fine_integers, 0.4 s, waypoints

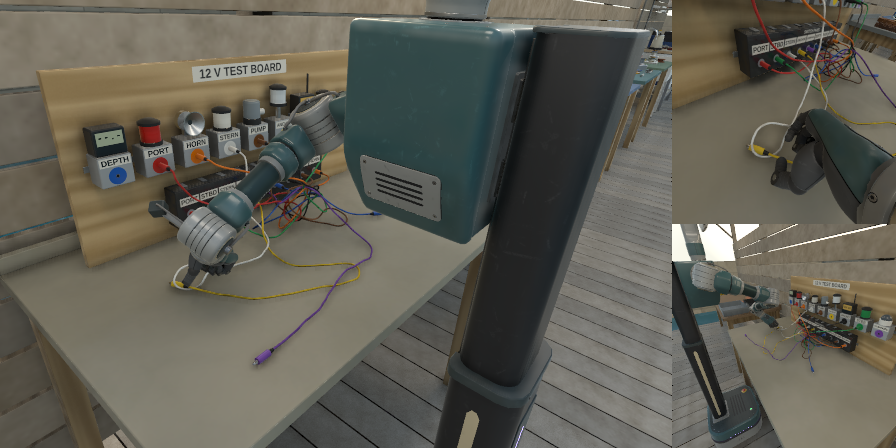R 486 104 41, 40 20 -89, 42 -91 -1, 15, tips 17 26 106, 17 68 108, 6 44 74, -10 40 66, -21 39 59. Base. Camera -192 498 557, 56 -69 -46, -76 -65 5
48645,10374,4141,-28839,-6358,-6818,1493,1680,2595,10612,1707,6826,10777,639,4351,7394,-977,4010,6570,-2105,3927,5920,0,0,0

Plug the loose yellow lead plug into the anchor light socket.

47511,9708,1913,-29104,-6435,-6237,987,1692,2828,10604,1757,6526,10677,639,4354,7408,-986,4019,6515,-2149,3927,5854,7,-14,1
